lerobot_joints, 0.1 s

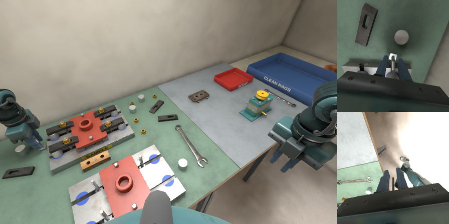R joints 83 81 -89 133 -95 86 -68, 316 -308 1012, 0 0 -100, -86 -50 0, 20. L joints 70 59 -86 67 -94 74 -62, 505 464 899, 0 0 -100, 94 33 0, 28. Torso joints 474. Base. Camera 112 -4 1406, 72 -4 -69, -5 -100 0
{"right_j1.pos": 83.1, "right_j2.pos": 81.3, "right_j3.pos": -89.2, "right_j4.pos": 133.2, "right_j5.pos": -94.8, "right_j6.pos": 86.3, "right_j7.pos": -68.2, "right_grip.pos": 18, "left_j1.pos": 70.2, "left_j2.pos": 59.1, "left_j3.pos": -85.8, "left_j4.pos": 66.9, "left_j5.pos": -94.3, "left_j6.pos": 74.2, "left_j7.pos": -62.5, "left_grip.pos": 25, "t1.pos": 474.1, "forward.pos": 0.0, "left.pos": 0.0, "turn_left.pos": 0.0}

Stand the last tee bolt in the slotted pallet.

{"right_j1.pos": 83.1, "right_j2.pos": 81.3, "right_j3.pos": -89.2, "right_j4.pos": 133.2, "right_j5.pos": -94.8, "right_j6.pos": 86.3, "right_j7.pos": -68.2, "right_grip.pos": 18, "left_j1.pos": 69.8, "left_j2.pos": 58.9, "left_j3.pos": -85.9, "left_j4.pos": 66.6, "left_j5.pos": -94.3, "left_j6.pos": 73.6, "left_j7.pos": -62.6, "left_grip.pos": 25, "t1.pos": 474.1, "forward.pos": 0.1, "left.pos": -0.1, "turn_left.pos": 0.0}
